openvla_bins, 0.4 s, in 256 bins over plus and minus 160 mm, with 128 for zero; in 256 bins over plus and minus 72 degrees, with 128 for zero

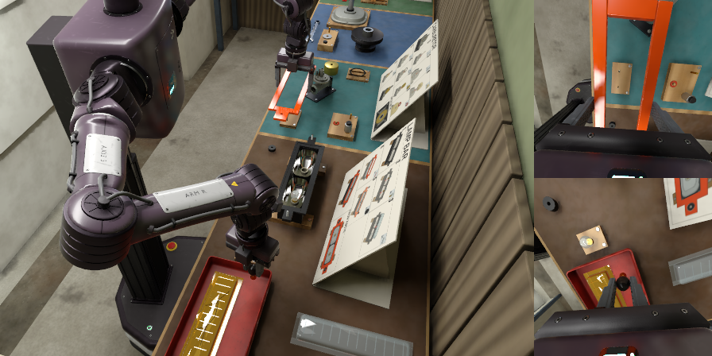R -32 210 978, 0 69 72, 86 37 -36, 24. L 90 -311 1405, 0 70 72, 96 20 -19, 97. Base. Camera 950, 0 -70 -72

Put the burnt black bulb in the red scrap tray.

124 140 124 128 128 128 45 128 128 128 128 128 128 205 128 128 128
